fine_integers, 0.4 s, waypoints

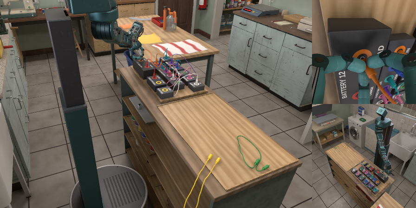R 425 477 979, 35 -9 -93, 84 -42 35, 7, tips 0 -6 133, 12 7 138, -13 7 138. Base. Camera -169 -1163 1717, 34 77 -54, 92 -40 1
42500,47730,97949,24199,15144,3631,659,0,-642,13258,1194,690,13760,-1261,728,13752,0,0,0

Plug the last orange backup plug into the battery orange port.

42408,47747,97930,24190,15148,3621,0,0,-543,13258,-405,40,12410,339,178,12452,-1,0,-2
